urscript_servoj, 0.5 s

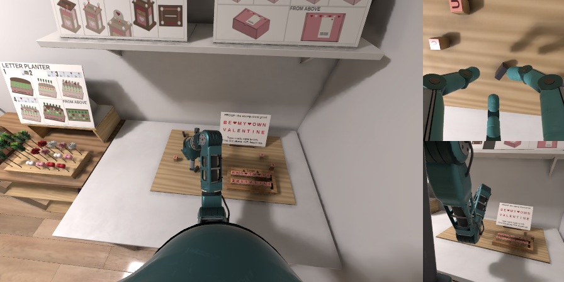R joints -6 23 107 37 -96 141, 511 128 84, 5 11 -99, -48 -87 -12, 45, tips 0 -31 153, 27 15 153, -27 16 153. Torso joints 613. Base. Camera 106 7 724, 64 6 -76, 9 -100 0
servoj([-0.1083, 0.3930, 1.8641, 0.6450, -1.6823, 2.4548])
rq_move(177)
set_thumb([0.000, -0.031, 0.153])
set_index([0.027, 0.015, 0.153])
set_middle([-0.027, 0.016, 0.153])
set_torso([0.613])
set_base([0.000, 0.000, 0.0000])

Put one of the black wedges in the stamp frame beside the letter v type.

servoj([-0.1108, 0.3775, 1.8618, 0.6368, -1.6602, 2.4471])
rq_move(176)
set_thumb([0.000, -0.032, 0.153])
set_base([0.000, 0.000, -0.0002])
